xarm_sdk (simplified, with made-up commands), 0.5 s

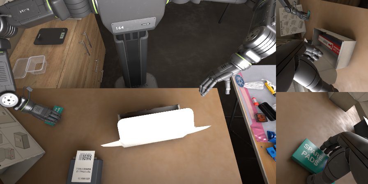R 360 -485 842, 0 1 -100, 46 89 0, 59, tips 13 4 105, 18 76 106, 4 75 105, -11 75 102, -24 76 91. L 476 248 1066, 54 -3 -84, 26 96 14, 75, tips 12 4 104, 18 -83 106, 3 -83 106, -11 -83 103, -23 -83 88. Base. Camera 676 -62 1560, -45 5 -89, 17 98 -3
right.set_servo_cartesian([360.2, -484.9, 841.9, 179.8, -0.4, 152.5])
right.set_gripper_position(622)
right.move_thumb(12.7, 4.0, 104.9)
right.move_index(17.8, 76.3, 105.7)
right.move_middle(3.5, 74.8, 105.0)
right.move_ring(-10.8, 75.1, 102.5)
right.move_little(-23.6, 76.4, 91.2)
left.set_servo_cartesian([476.2, 247.8, 1066.0, 170.7, 31.6, 159.9])
left.set_gripper_position(788)
left.move_thumb(12.4, 4.5, 104.4)
left.move_index(17.9, -83.1, 105.6)
left.move_middle(3.0, -82.7, 105.5)
left.move_ring(-10.7, -83.1, 102.6)
left.move_little(-22.9, -83.2, 88.3)
base.move(0.0, 0.0, 0.0)

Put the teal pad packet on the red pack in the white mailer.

right.set_servo_cartesian([357.9, -485.0, 864.1, 179.9, -0.4, 152.4])
right.set_gripper_position(340)
right.move_thumb(13.1, 17.1, 104.4)
right.move_index(17.7, 68.4, 105.7)
right.move_middle(3.4, 68.5, 105.0)
right.move_ring(-10.8, 68.5, 102.5)
right.move_little(-23.6, 70.0, 92.1)
left.set_servo_cartesian([476.7, 247.5, 1065.7, 170.8, 31.6, 159.9])
left.move_index(17.8, -83.0, 105.6)
left.move_middle(3.0, -82.9, 105.5)
left.move_ring(-10.7, -83.3, 102.5)
left.move_little(-22.9, -83.4, 88.6)
